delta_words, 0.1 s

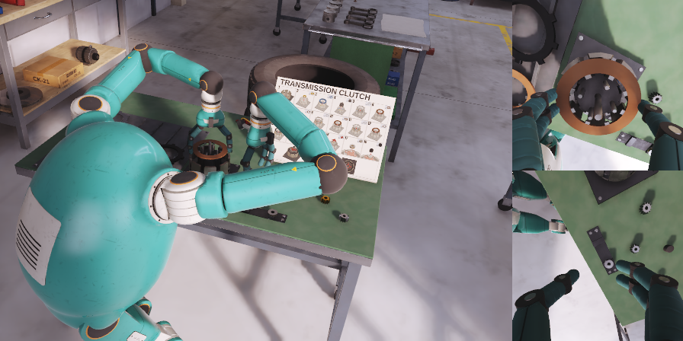R 64 774 1129, 1 100 1, 63 -1 77, 52, tips 0 -35 145, 12 34 146, -12 35 147. L -86 841 1322, 0 100 -1, 99 0 11, 110, tips 0 66 146, 12 -62 146, -12 -61 147. Base. Camera 945, 5 57 82, 100 -8 0

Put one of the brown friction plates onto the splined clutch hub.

R right 0 close 1t500500500i500501500m500500500 L left 1 down 12 near 1 cw 1 close 15t500484503i500513502m500513502 B500500500
